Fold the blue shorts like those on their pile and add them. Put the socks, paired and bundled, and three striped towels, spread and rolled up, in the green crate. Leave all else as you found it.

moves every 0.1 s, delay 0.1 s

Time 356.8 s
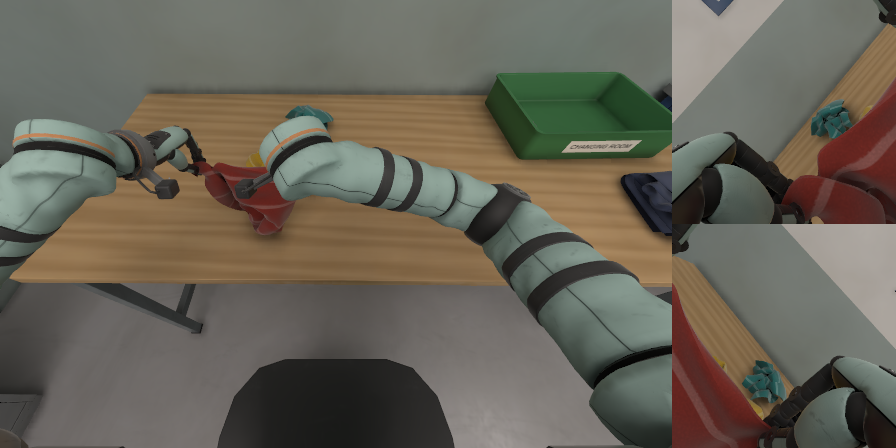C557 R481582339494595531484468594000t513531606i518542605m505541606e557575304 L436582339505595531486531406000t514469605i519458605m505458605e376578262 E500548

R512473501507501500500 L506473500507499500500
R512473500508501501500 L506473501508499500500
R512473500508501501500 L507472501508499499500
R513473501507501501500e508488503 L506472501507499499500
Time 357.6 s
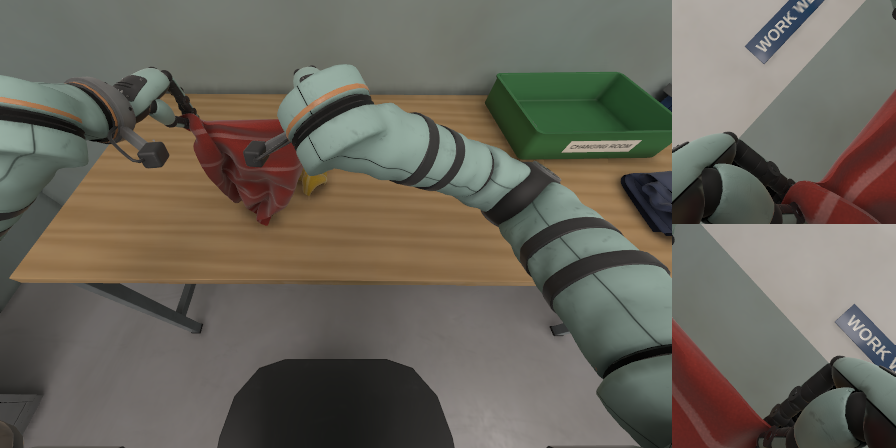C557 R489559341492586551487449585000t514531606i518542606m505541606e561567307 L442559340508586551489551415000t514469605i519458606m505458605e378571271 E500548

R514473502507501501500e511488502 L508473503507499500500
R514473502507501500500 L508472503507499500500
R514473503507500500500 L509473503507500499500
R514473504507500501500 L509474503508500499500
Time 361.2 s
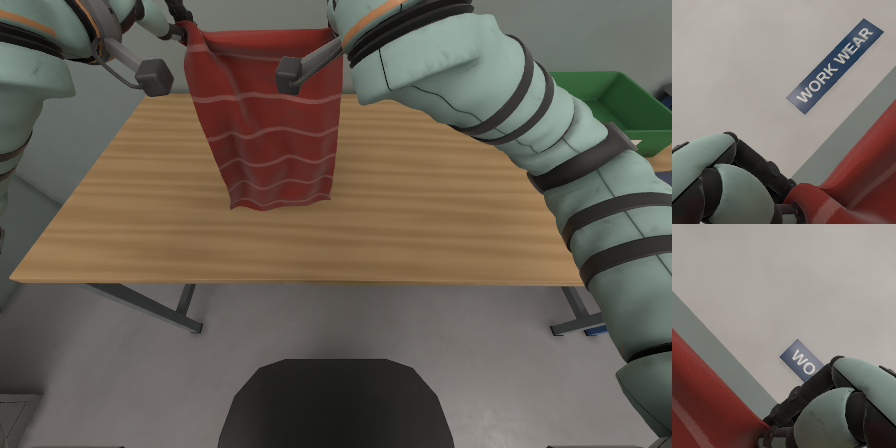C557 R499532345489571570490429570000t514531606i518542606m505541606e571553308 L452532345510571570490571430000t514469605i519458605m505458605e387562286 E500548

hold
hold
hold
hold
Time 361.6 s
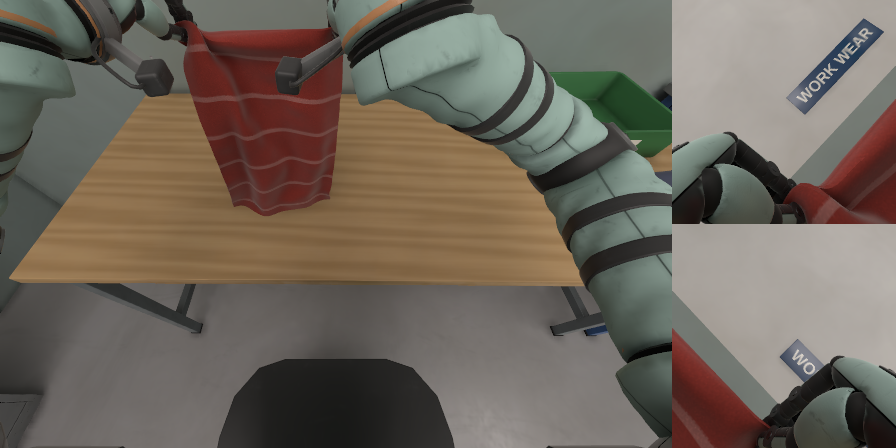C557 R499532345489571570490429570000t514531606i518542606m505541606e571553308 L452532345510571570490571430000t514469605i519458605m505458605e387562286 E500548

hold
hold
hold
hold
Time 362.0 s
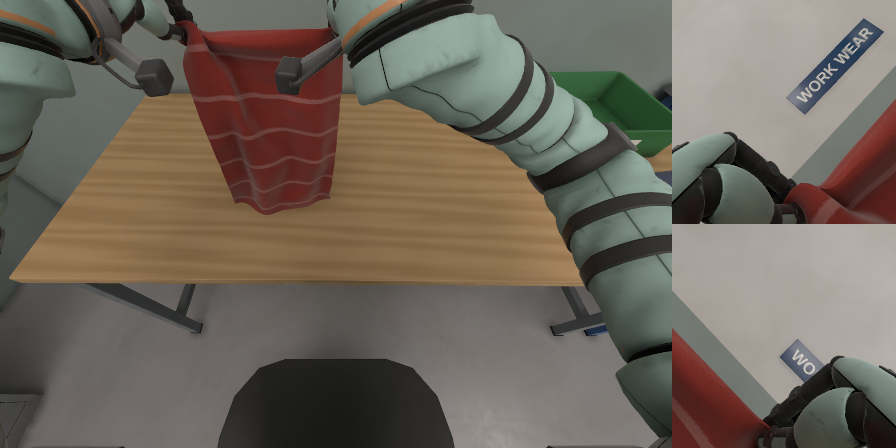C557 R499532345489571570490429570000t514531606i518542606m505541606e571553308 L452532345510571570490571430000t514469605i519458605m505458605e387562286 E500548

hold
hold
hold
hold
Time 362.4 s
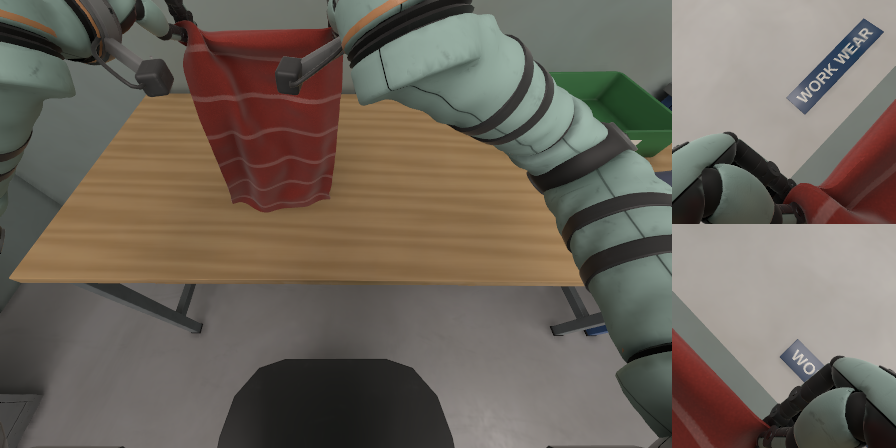C557 R499532345489571570490429570000t514531606i518542606m505541606e571553308 L452532345510571570490571430000t514469605i519458605m505458605e387562286 E500548

hold
hold
hold
hold
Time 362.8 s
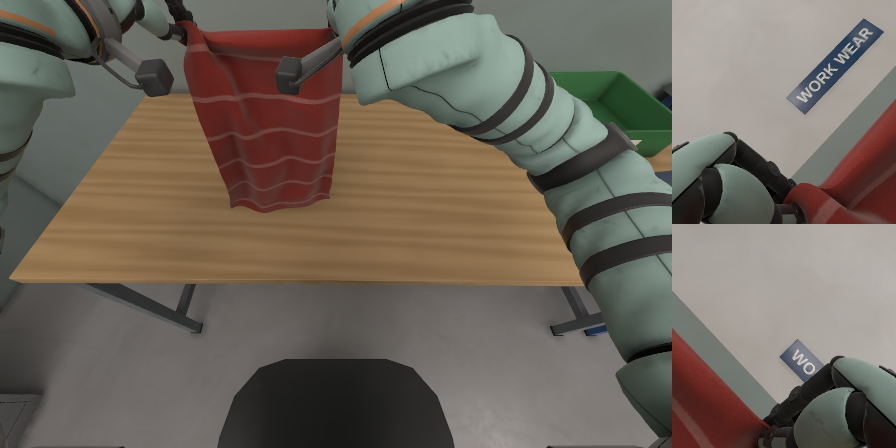C557 R499532345489571570490429570000t514531606i518542606m505541606e571553308 L452532345510571570490571430000t514469605i519458605m505458605e387562286 E500548

hold
hold
hold
hold
B501494500
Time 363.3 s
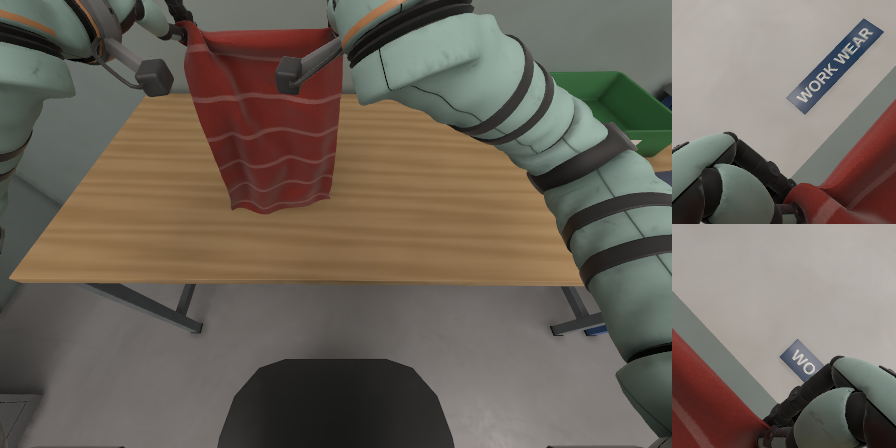C557 R499532345489571570490429570000t514531606i518542606m505541606e571553308 L452532345510571570490571430000t514469605i519458605m505458605e387562286 E500548

B504482500
B506469501
B508457501
B510448501
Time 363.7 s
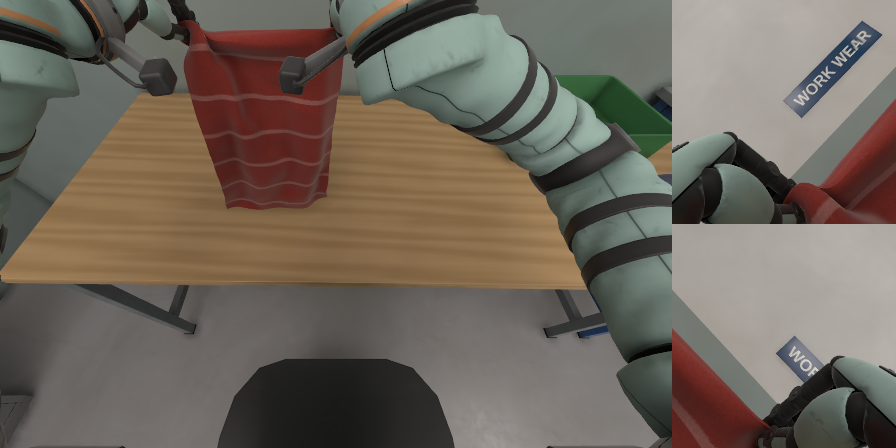C557 R500532345490571570489429570000t514531606i518542606m505541606e572554308 L453532345510571570491571430000t514469605i519458605m505458605e388562286 E500548

B512443501
B512443501
B511447501
B509454501
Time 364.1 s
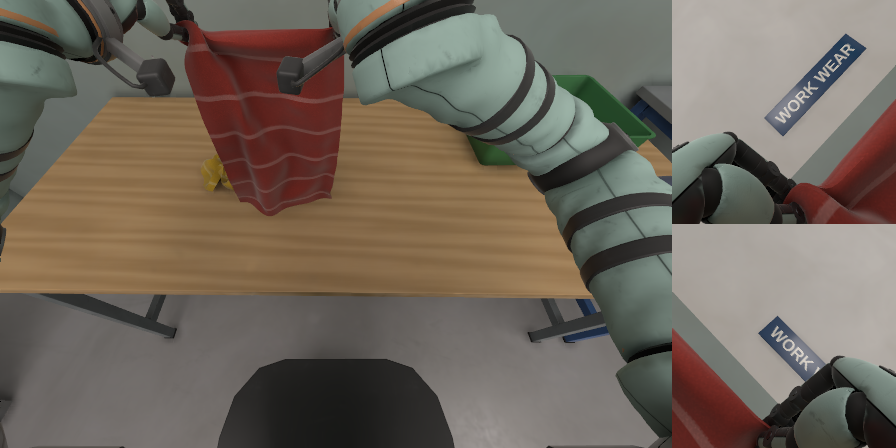C557 R499532345489571570490429570000t514531606i518542606m505541606e567553307 L452532345510571570490571430000t514469605i519458605m505458605e383562285 E500548

B507464501
B504477500
hold
hold
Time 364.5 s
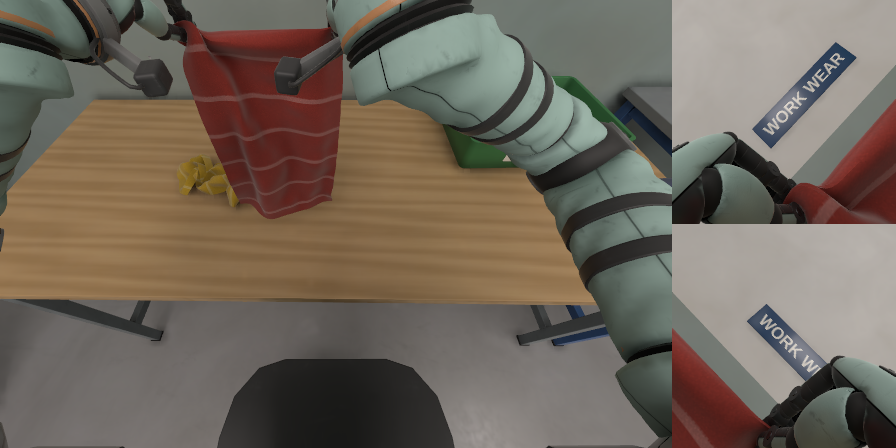C557 R499532345489571570490429570000t514531606i518542606m505541606e568553308 L452532344510571570490571430000t514469605i519458605m505458605e384562285 E500548

hold
hold
hold
hold
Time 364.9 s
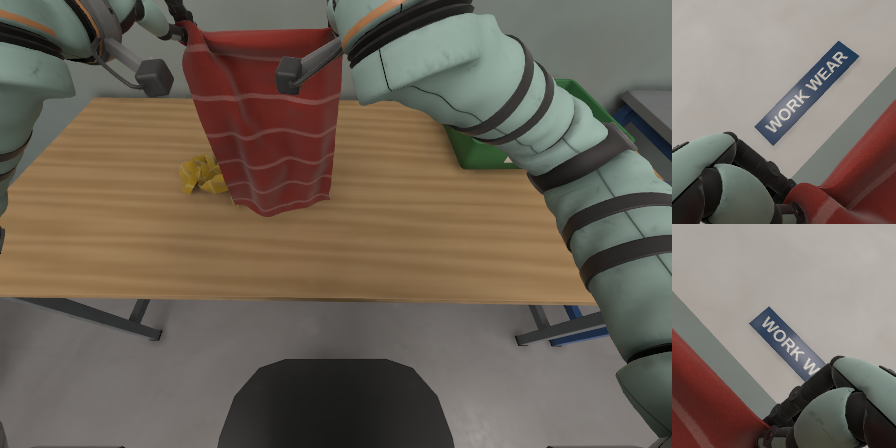C557 R499532345489571570490429570000t514531606i518542606m505541606e572553308 L452532345510571570491571430000t514469605i519458605m505458605e388562286 E500548

hold
hold
hold
hold
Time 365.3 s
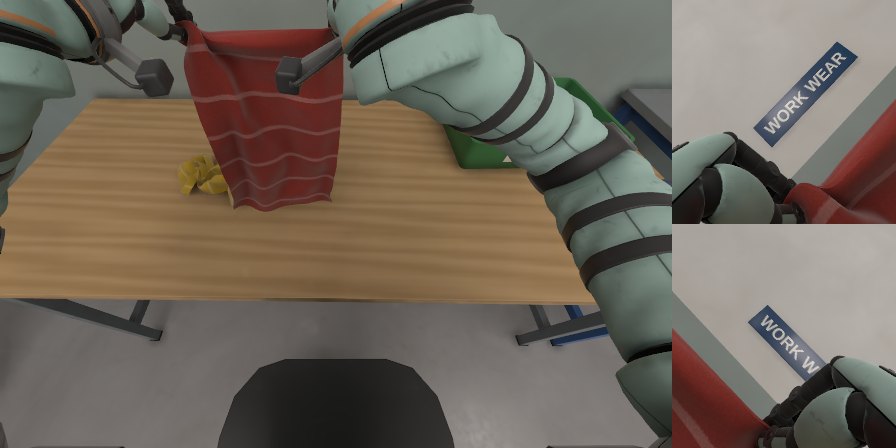C557 R499532345489571570490429570000t514531606i518542606m505541606e571553308 L452532345510571570490571430000t514469605i519458605m505458605e387562286 E500548

R501499499500500500500 L501498499500500500500
hold
L501499499
hold
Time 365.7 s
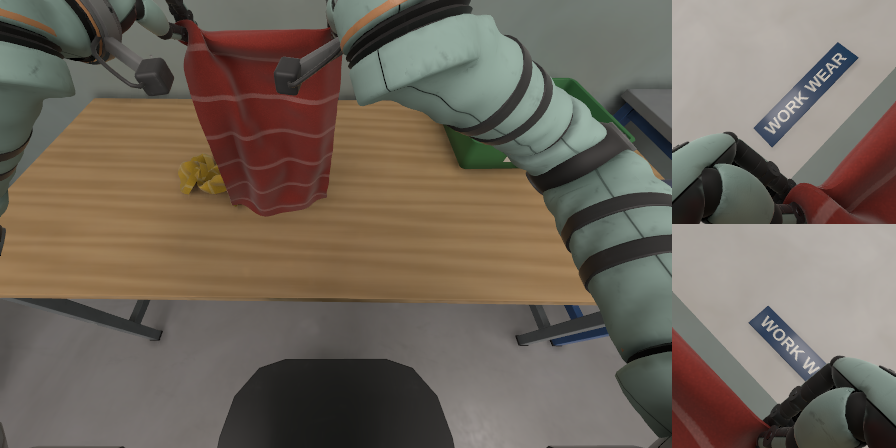C557 R499532345489571570490429570000t514531606i518542606m505541606e570553308 L452532345510571570490571430000t514469605i519458605m505458605e387562286 E500548

hold
hold
R502498499
hold
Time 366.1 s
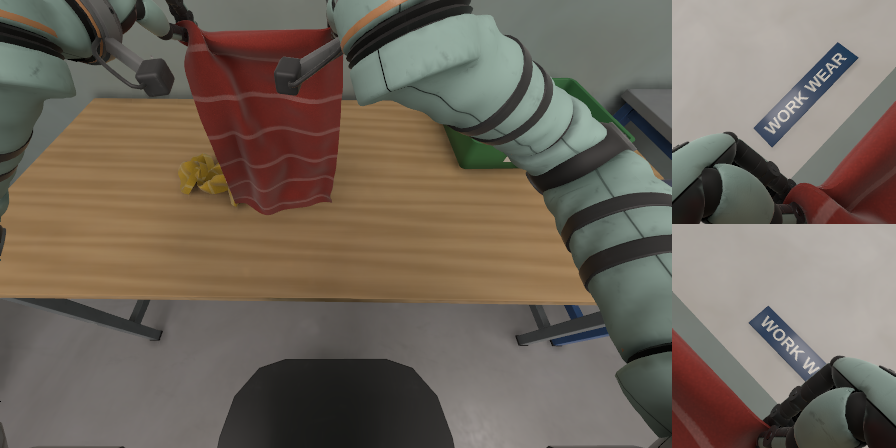C557 R499532345489571570490429570000t514531606i518542606m505541606e571553308 L453532345510571570490571430000t514469605i519458605m505458605e387562286 E500548

hold
hold
hold
hold
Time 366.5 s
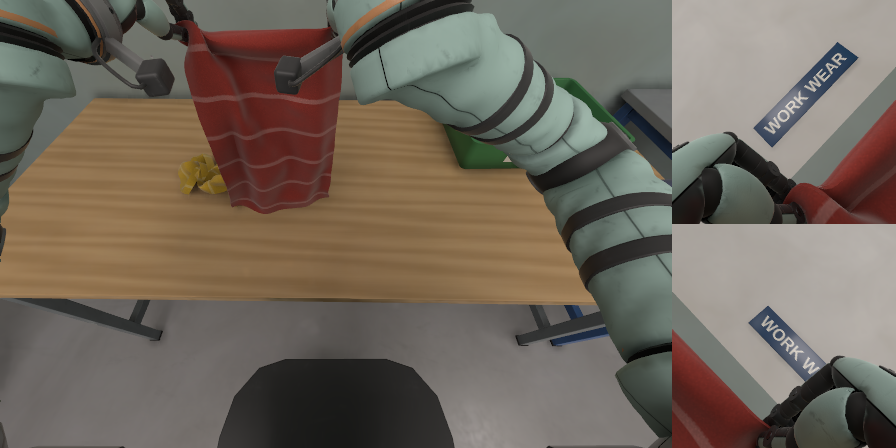C557 R499532345489571570490429570000t514531606i518542606m505541606e571553308 L453532345510571570490571430000t514469605i519458605m505458605e387562286 E500548

hold
hold
hold
hold
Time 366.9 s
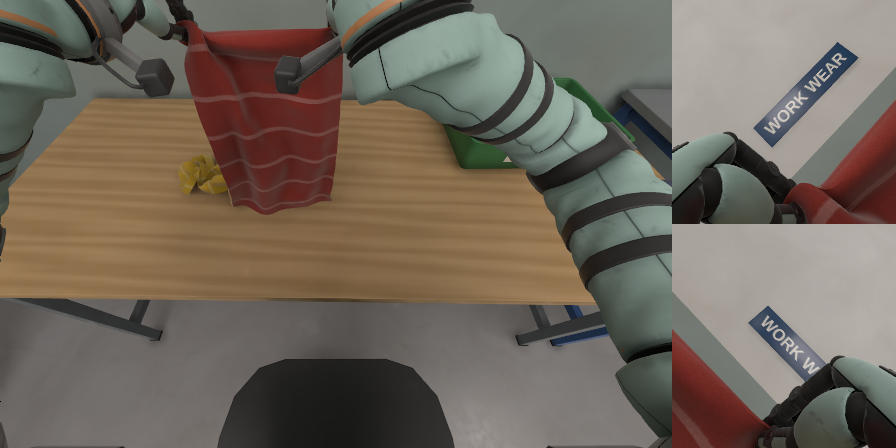C557 R499532345489571570490429570000t514531606i518542606m505541606e571553308 L453532345510571570490571430000t514469605i519458605m505458605e387562286 E500548

R507497502 L505497503
R513496507501501500500 L512495507501499500500
R520495512502501500500 L519494511502499500500
R524493515502501500500 L522493515502499501500
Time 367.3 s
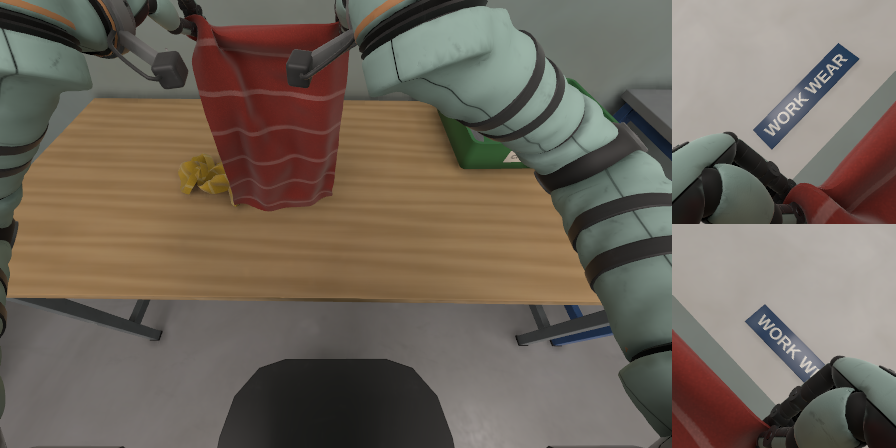C557 R502531347490570571490429569000t514531606i518542605m505541606e573553308 L456531347510570571491571431000t514469605i519458605m505458605e390561289 E500548

R524493517502501500500 L522493518502499501500
R522494519503501500500 L521494519503499500500
R520496521503501500500 L518495521503500500500
R517498522503501500500e517498494 L516497523503500500500
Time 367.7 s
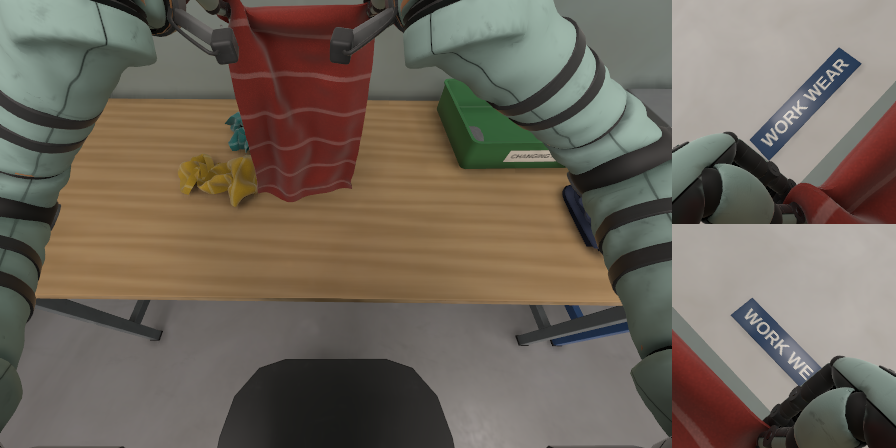C557 R511528355490567573491426567000t514531606i518542605m505541606e582552305 L465529355509568573492574433000t514469605i519458605m505458605e399561296 E500548

R516498524503501500500e515498494 L514499524503499500500
R515498525503501500500e512499495 L513500525503499500500
R514499526503501501500e509500496 L513499525504500500500
R513500526503501501500 L511499526504500500500
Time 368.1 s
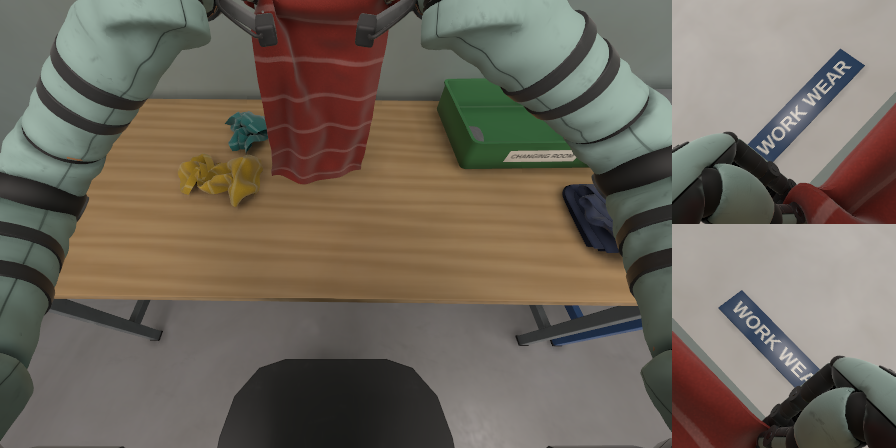C557 R517528366491565576493424564000t514531606i518542605m505541606e588551303 L471528367509565576492576436000t514469605i519458605m505458605e406560300 E500548

R512499527503500500500 L510499526503500500500
R510499527503500500500 L508499527503499500500
R509499527504501500500 L506499527503499500500
R507499528504501500500 L505500527503500500500
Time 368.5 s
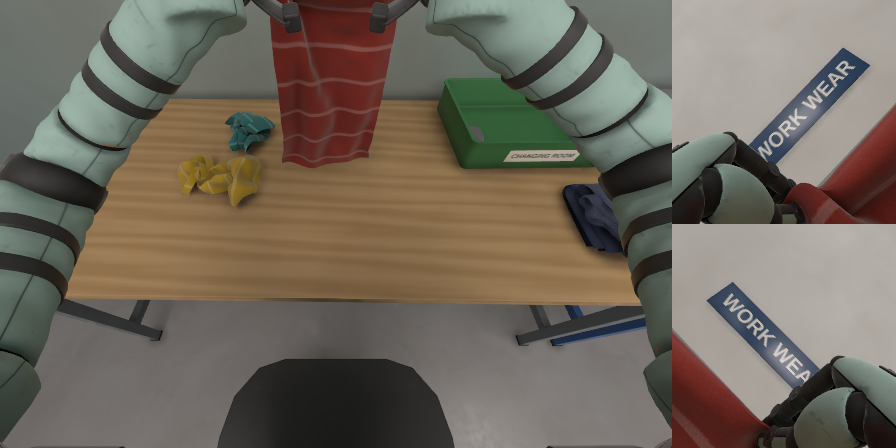C557 R522528379491562578494421561000t514531606i518542605m505541606e589551302 L476528379509562578493579439000t514469605i519458605m505458605e412559303 E500548

R504499528503500500500e493496503 L502500528504500500500e508494504
R502500528503500500500e491496504 L500500528504499499500e508493504
R501501528503501500500e488498505 L499501528503499499500
R501502528503501500500 L499502528503499500500
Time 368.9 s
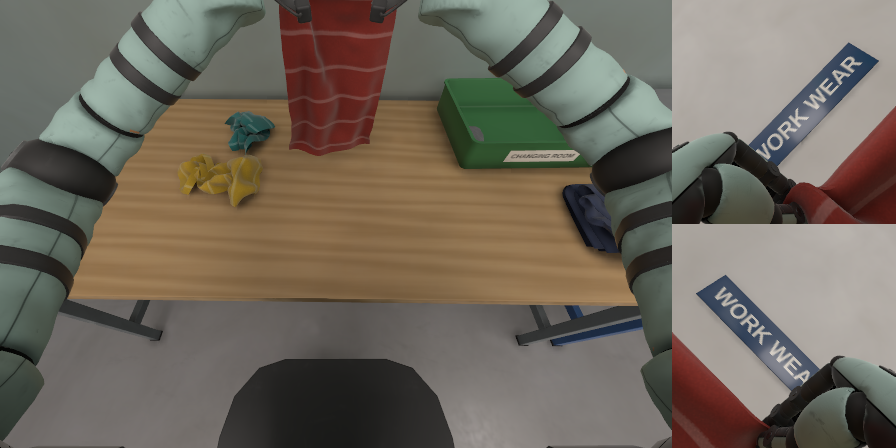C557 R523529391492558581494419558000t514531606i518542605m505541606e586550303 L477528392509558581494581442000t514469605i519458605m505458605e416557305 E500548

R501503528503500500500 L499503528
R501505528503500500500 L499505527503500500500
R501505528503501500500 L499506527503500500500
R501505526 L499506526502499500500
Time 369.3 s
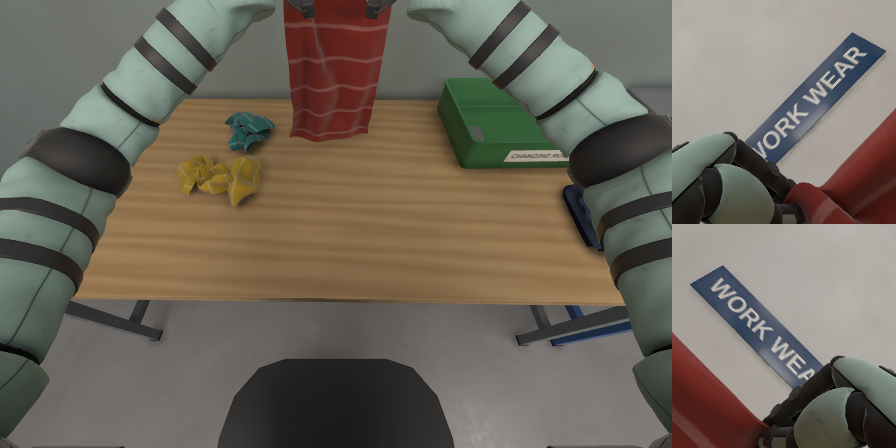C557 R523530404492555583495417555000t514531606i518542605m505541606e580550306 L477530404509555583495583445000t514469605i519458605m505458605e422555306 E500548

R501504520502501500500 L498504521502499501500
R501502513 L499503513502499501500
R501501506501500500500 L499501505
hold
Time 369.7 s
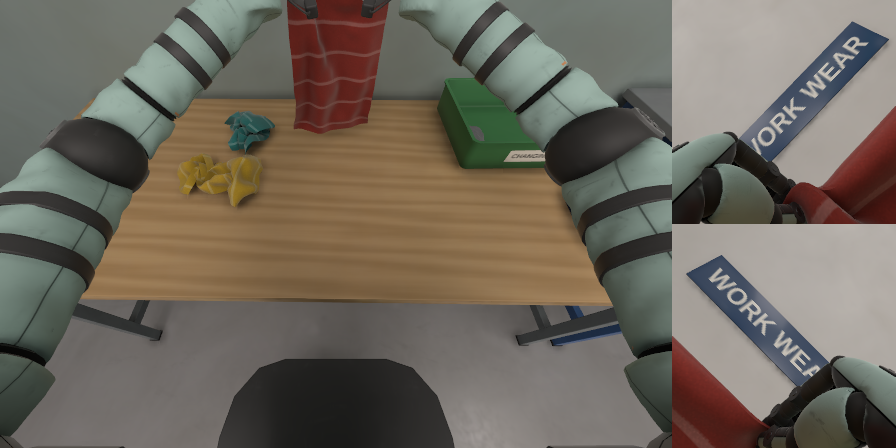C557 R523532413493553584496415553000t514531606i518542605m505541606e573549307 L477532413507553584495585447000t514469605i519458605m505458605e428553308 E500548

L499499499
L499499499500500500500
hold
hold
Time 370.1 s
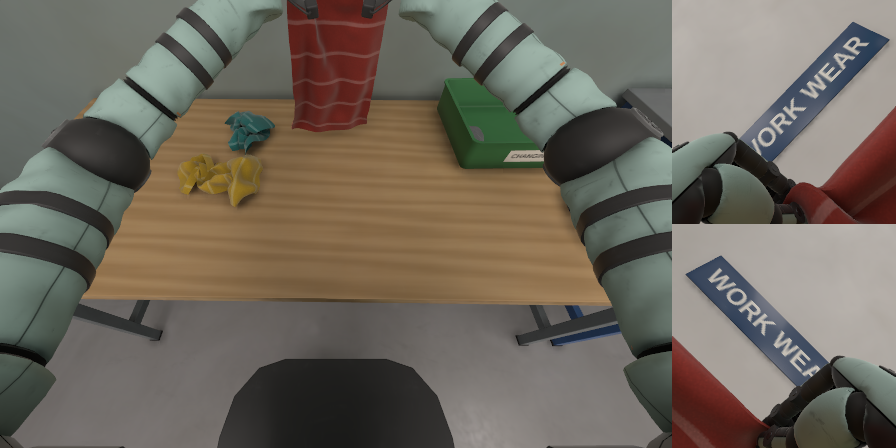C557 R523532413492553584496415553000t514531606i518542605m505541606e573549308 L477532413508553584495585447000t514469605i519458605m505458605e429553308 E500548

hold
hold
hold
hold
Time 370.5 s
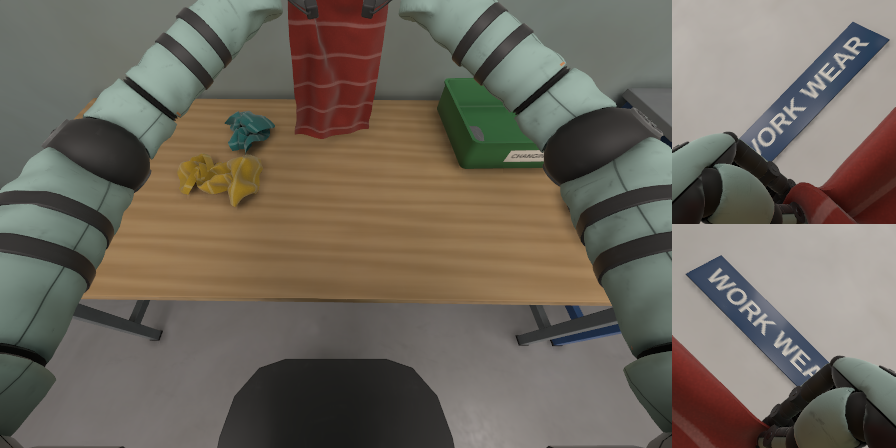C557 R523532413492553584496415553000t514531606i518542605m505541606e573549307 L477532413508553584495585447000t514469605i519458605m505458605e429553308 E500548

hold
R502505497 L498505496499500500500
R502512495499501499500 L497512494
R502517492497501499500e506507498 L497517492498500501500
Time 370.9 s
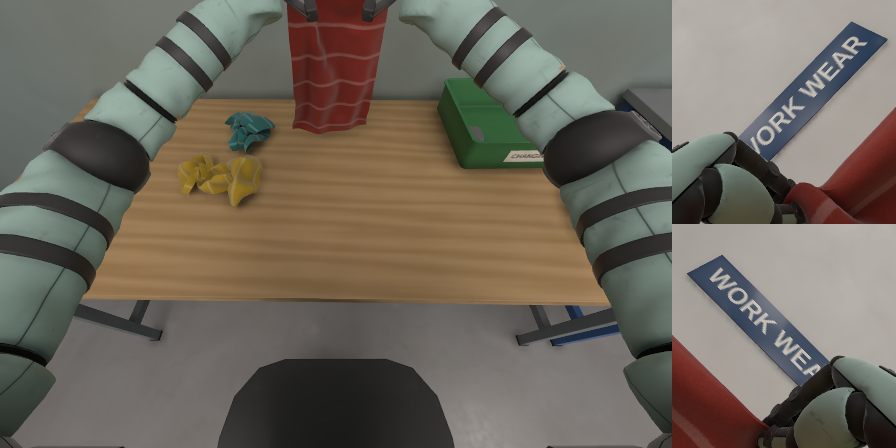C557 R523534412493553584496415553000t514531606i518542605m505541606e573550307 L477534412508554584495584447000t514469605i519458605m505458605e428554308 E500548

R502520489496500499500 L497520489496500501500
R502520487496500499500 L498520487496500501500e491511496
R502520486496500500500 L498520485496499501500e491510496
R502519484496500500500 L498519484495499501500
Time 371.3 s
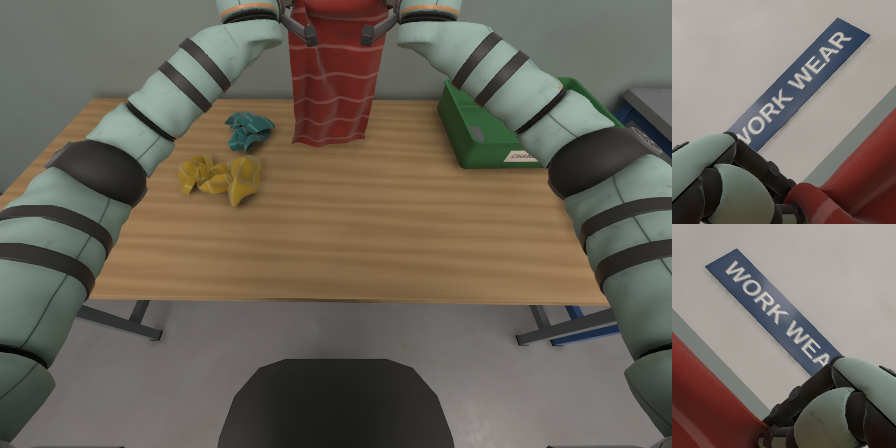C557 R523543408493558581495418557000t514531606i518542605m505541606e577554306 L477543408508557581495582443000t514469605i519458605m505458605e424559306 E500548

R502518483495500499500 L498518483495500501500
R502517482495500499500 L498517482495500501500
R502516482495500499500 L498517482495500501500
R502515481495500499500 L498516481495500501500
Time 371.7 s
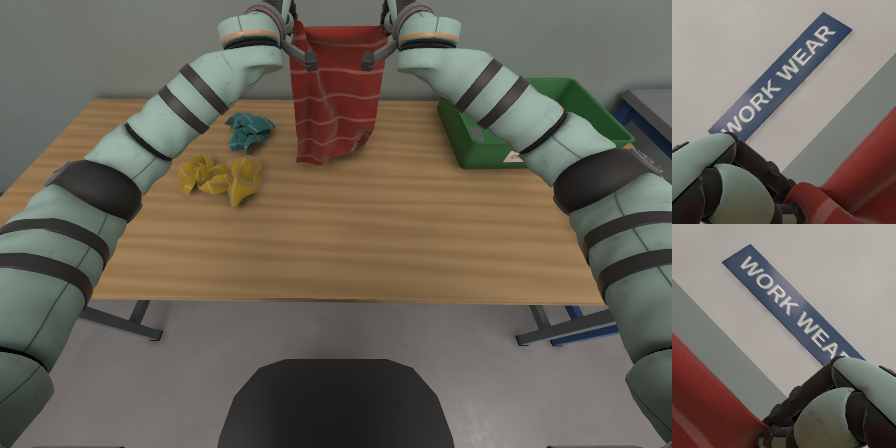C557 R523551400493563577495422563000t514531606i518542605m505541606e582560304 L477551400508563577494578437000t514469605i519458605m505458605e420565304 E500548

R502515480495500499500 L498515480495500501500
R502514480495500499500e510506495 L498514480495500501500
R502514480495500499500e510505495 L498514480495500501500
R502514480495500499500 L498514480495500501500
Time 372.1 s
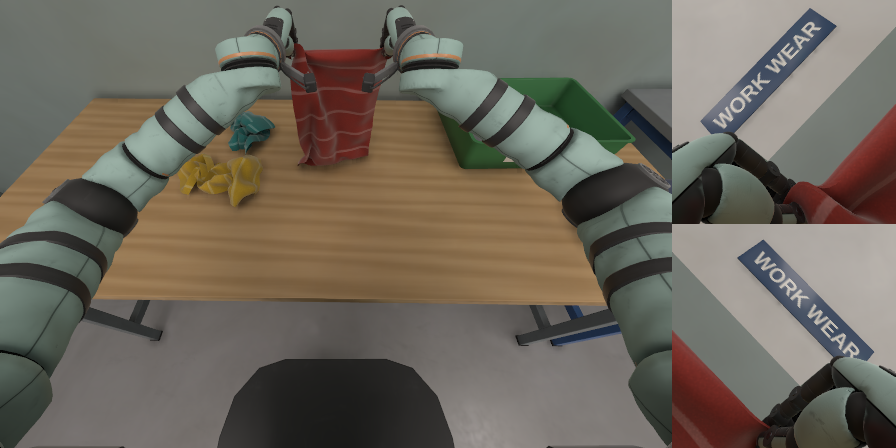C557 R523558392493568573494427568000t514531606i518542605m505541606e586563302 L477558392508568573493573432000t514469605i519458605m505459605e416570302 E500548

R502515480495500499500 L498514480495500501500e492507494
R502514480495500499500 L498514480495500501500
R502514480495500499500 L498514480495500501500
R502514481495500499500 L498515480495500501500
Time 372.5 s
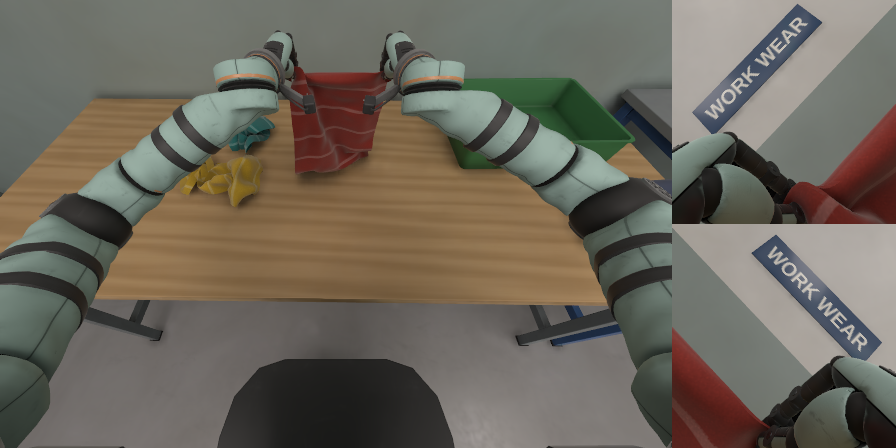C557 R523564383493573568493432573000t514531606i518542606m505541606e590567299 L477564383508573568492568427000t514469605i519458605m505459605e413574299 E500548

R501515481495500499500 L498515480495500501500
R501516481494500499500 L498516481494500502500
R502516481494500499500 L498516481494500502500
R502516481494500499500e506505495 L498515481495500501500
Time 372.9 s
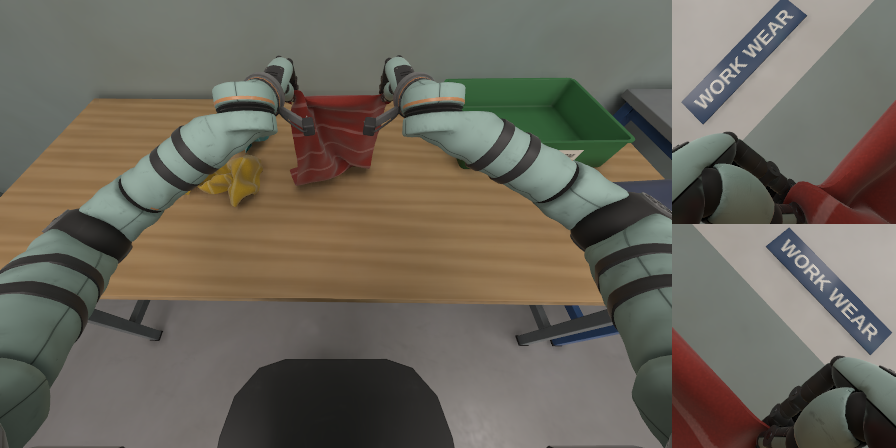C557 R523571375494578562492437578000t514531606i518542606m505541606e592571297 L477571375507578562491562422000t514469605i519458605m505459605e411579296 E500548

R502515482495500499500e506504495 L498516481494500501500e495507494
R502516482495500499500 L498516481494500501500e495506494
R502516482494500499500 L498516481495500501500
R502516481494500499500 L498516481495500502500
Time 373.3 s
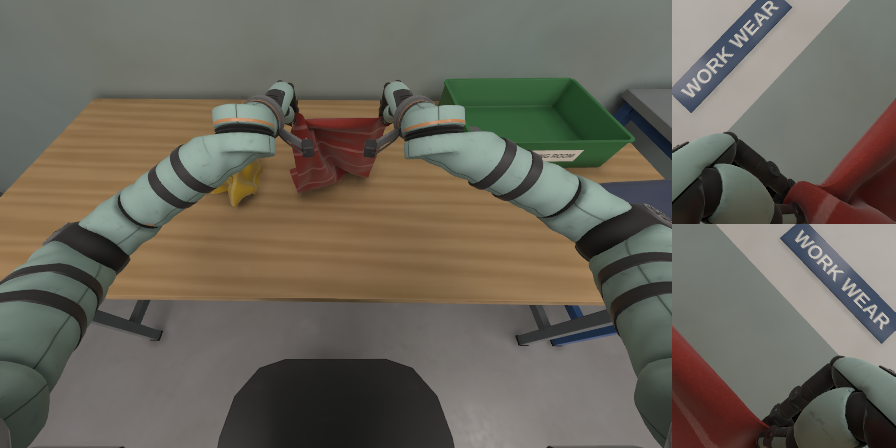C557 R523579367494582556491443582000t514531606i518542606m505541606e594574294 L477578367507583556491556418000t514469605i519458605m505458605e409583293 E500548

R501515481494500499500 L498516481494500502500
R502516482494500499500 L498515482494500501500
R502516482495500498500 L499515482494500501500
R501516481495500498500 L498516481494500501500
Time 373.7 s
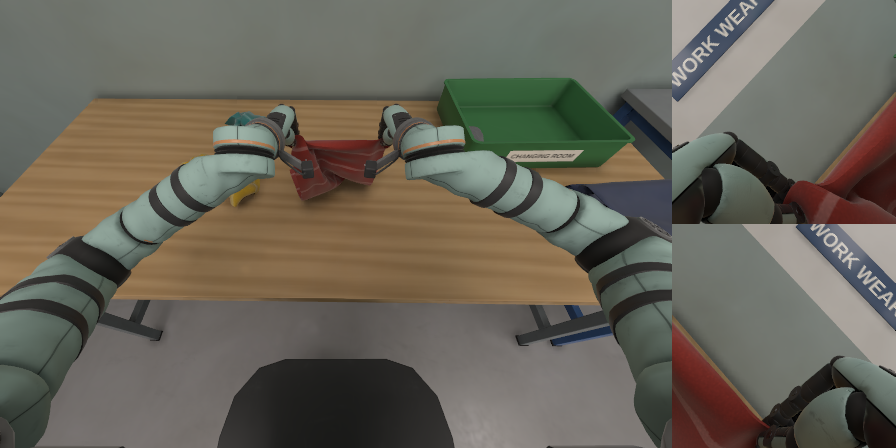C557 R523585360494586550491450586000t514531606i518542606m505541606e596578291 L477585360507586550490551414000t514469605i519458605m505458605e408587290 E500548

R501515481494500499500 L498516481495500501500
R502516481494500499500e505504494 L498516481495500502500e497507493
R502515482495500499500 L499516481494500502500
R502516482494500499500 L499516481494500501500
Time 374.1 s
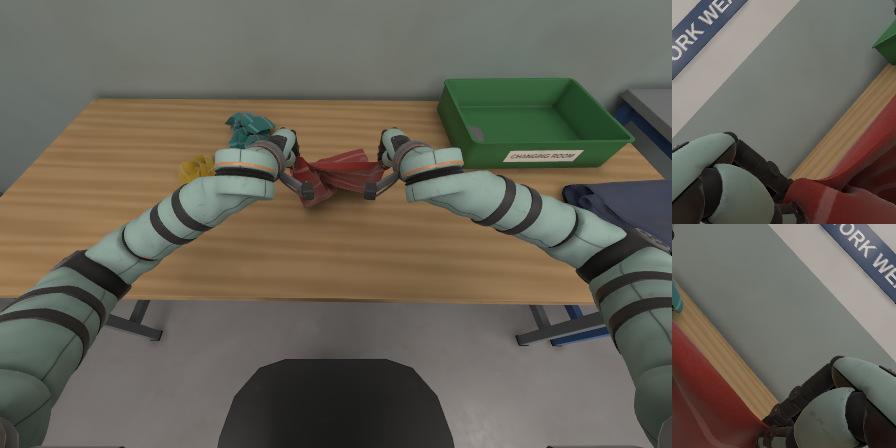C557 R523593351495590543490457590000t514531606i518542606m505541606e597581289 L477593351506590542489543410000t514469605i519458606m505458605e407591286 E500548

R502516481494500499500 L498516481494500501500
R501516481495499499500 L498516481495500501500
R501516481495499499500 L498516481495500502500
R501516481495500499500 L498515481495501502500
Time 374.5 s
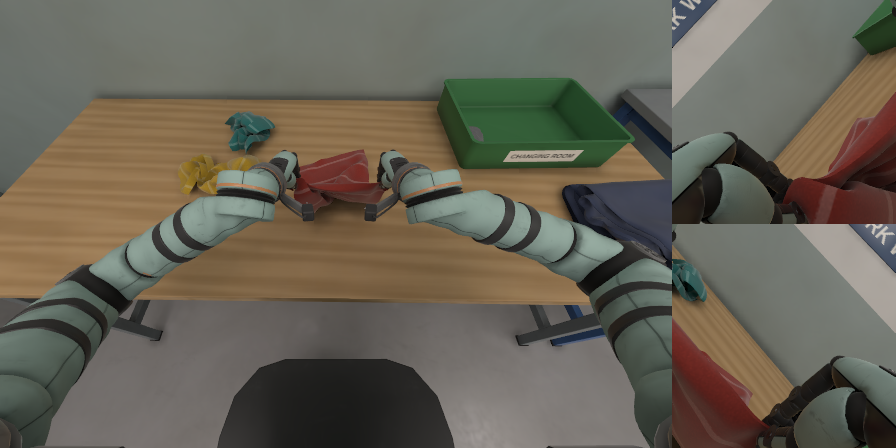C557 R523600343495593536488464593000t514531606i518542606m505541606e598585286 L477600343505593535489536407000t514469605i519458606m505458605e407596282 E500548

R501516481495500498500 L498515481495501501500
R502516481495500498500 L498516481495500501500e496506491
R502515481495500499500 L498516481495500502500
R502516481495500499500e503505493 L498516480495500502500
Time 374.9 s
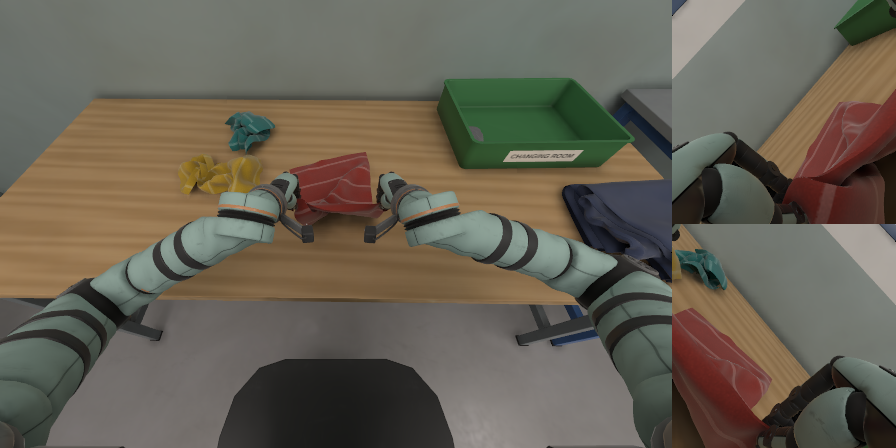C557 R523607335496596529488471595000t514531606i518543606m505541606e598589282 L477607335505596529487529405000t514469605i519458606m505458605e406600278 E500548

R501516481495499499500 L498515480495500501500
R502516481495499499500 L498515481495501501500
R502515481495500499500 L499515481495501501500
R502515481495500498500 L498516480495500501500
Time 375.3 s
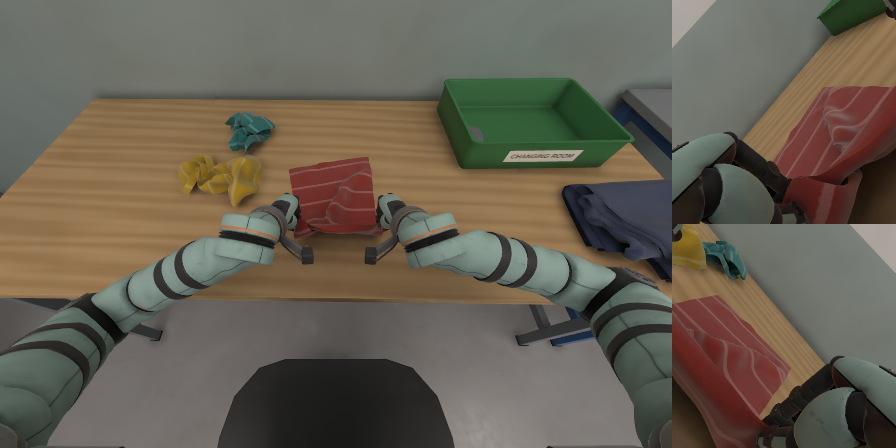C557 R523614328496597523487477596000t514531606i518543606m505541606e599592279 L477613327504597523486523404000t514469605i519458606m505458605e405603273 E500548

R501515480495500498500 L498515480496500502500
R501515480496500499500 L498515480496500502500
R502515480496500499500 L498515480496500501500e497505489
R502515480496500499500 L499514480496500501500e496504489
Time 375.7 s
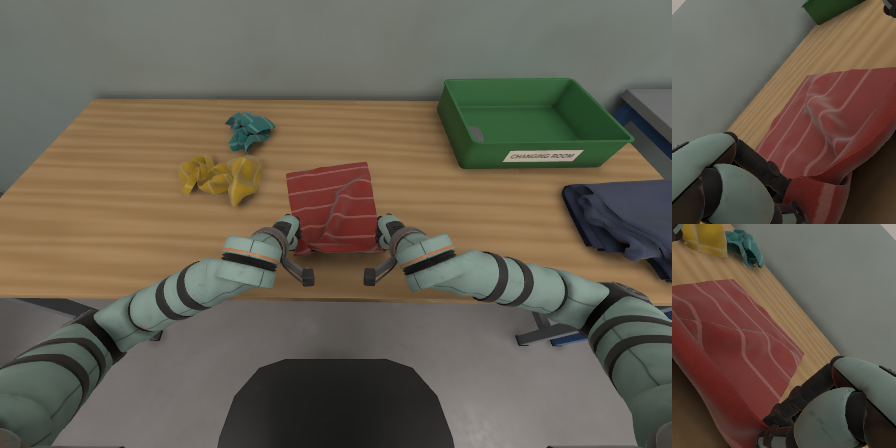C557 R523621318497599516487484598000t514531606i518543606m505541606e599596275 L477621318503599516486516402000t514469605i519458606m505458605e405607267 E500548

R501514481496500499500 L498514481496500501500e497505489
R501511484497500499500 L498511484497500501500
R502508489498500499500 L498507488498500501500
R502504494 L498503493
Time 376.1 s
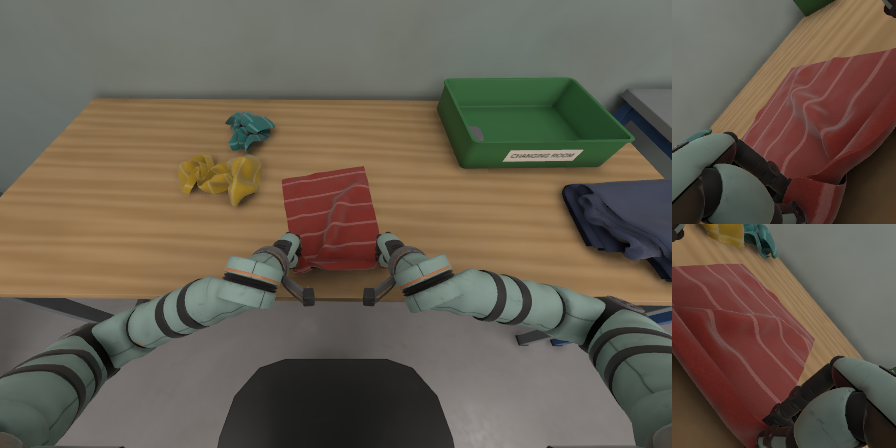C557 R523627311498599511487488598000t514531606i518543606m505541606e600600270 L476626311502599511486512402000t514469605i519458606m505458605e404609263 E500548

Re502497501
hold
hold
R502497497503500499500 L499498497503501501500
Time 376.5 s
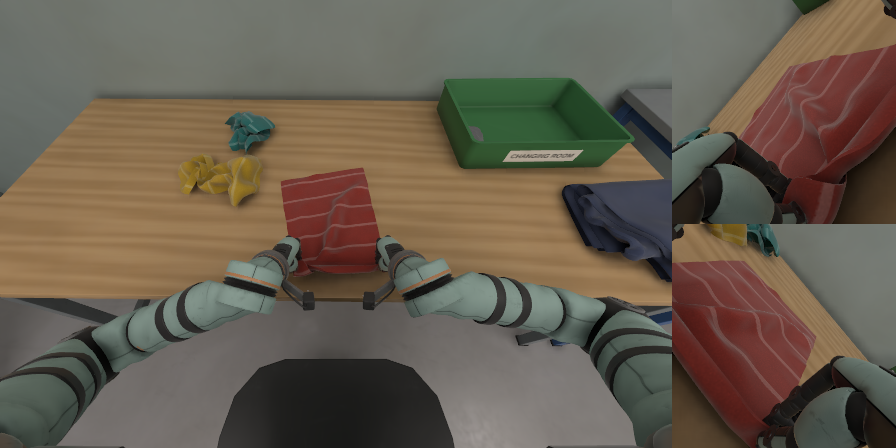C557 R523627310498599511487489598000t514531606i518543606m505541606e600600270 L476627310502599511486511402000t514469605i519458606m505458605e404610262 E500548

R501494494506500500500 L500495495506501500500
R500493493507500500500 L500493493507500500500
R500493493507499500500 L500493493507500500500
R500494493507499501500 L500494493507500500500
